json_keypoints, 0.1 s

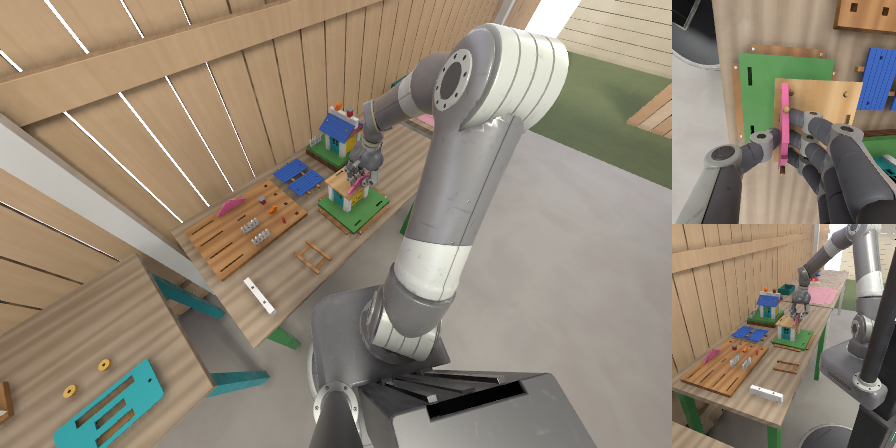R 586 -74 174, 9 6 -99, 83 55 11, 2, tips 0 -14 175, 30 11 178, 0 11 178, -30 11 178. Base. Camera 8 143 813, 53 -11 -84, -20 -98 0
{"arm": {"points": [574.4, -81.0, 293.3, 576.6, -79.6, 172.9, 594.4, -67.7, 175.3], "thumb": [0.0, -14.1, 175.4], "index": [30.3, 10.7, 177.8], "middle": [0.0, 10.8, 177.9], "ring": [-30.3, 10.8, 177.9]}, "base": [0.0, 0.0, 0.000]}

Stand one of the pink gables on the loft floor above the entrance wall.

{"arm": {"points": [575.1, -80.6, 291.4, 577.3, -79.1, 171.0, 593.8, -68.1, 173.1], "thumb": [0.0, 13.5, 160.1], "index": [30.3, -5.1, 171.0], "middle": [0.0, -3.8, 171.3], "ring": [-30.3, -5.0, 171.1]}}
